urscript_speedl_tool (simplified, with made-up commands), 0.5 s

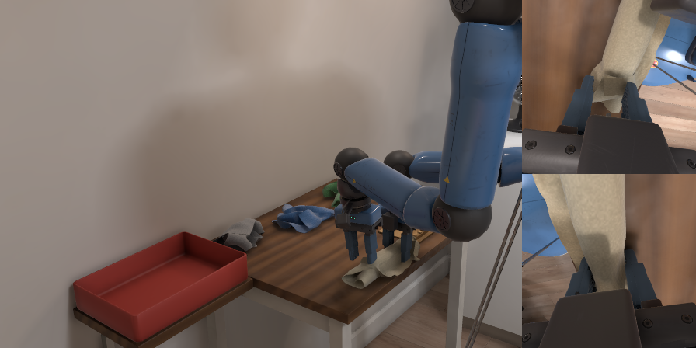R 296 686 1337, 0 100 0, -74 0 67, 36. L 199 643 1252, 11 99 3, 79 -7 -61, 36. Base. Camera 702, -2 33 94, 100 5 0

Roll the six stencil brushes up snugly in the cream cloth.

right: speedl(in_tool([0.001, 0.000, 0.000, 0.00, 0.00, 0.00]), a=5)
right: rq_move(161)
left: speedl(in_tool([-0.004, 0.001, 0.017, 0.14, 0.00, -0.03]), a=5)
left: rq_move(158)
set_base([0.000, 0.000, 0.000])
